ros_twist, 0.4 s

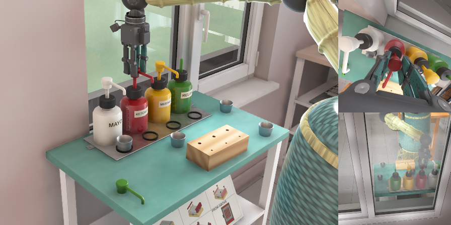R 837 59 228, -1 0 -100, 31 -95 0, 30. Camera -298 719 751, 72 -51 -46, -56 -83 5

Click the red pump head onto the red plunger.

twist: {linear: {x: 0.004, y: 0.000, z: -0.034}, angular: {x: 0.00, y: 0.00, z: 0.00}}
gripper: {position: 0.022}
